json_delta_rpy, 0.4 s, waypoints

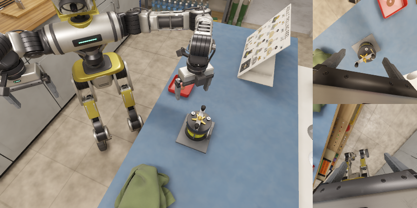R 343 -211 309, 0 0 -100, 0 -100 0, 110. L 463 315 242, 1 0 -100, 0 100 0, 110. Base. Camera 862 25 793, -57 21 -79, 36 93 -2

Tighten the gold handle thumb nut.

{"right": {"position": {"x": 0.4, "y": -0.1, "z": -0.1}}, "left": {"position": {"x": -11.2, "y": -2.9, "z": 0.3}, "rotation": {"roll": -0.2, "pitch": 0.2, "yaw": 0.5}}, "base": {"forward": 0.1, "left": 0.0, "turn_left": 0.0}}
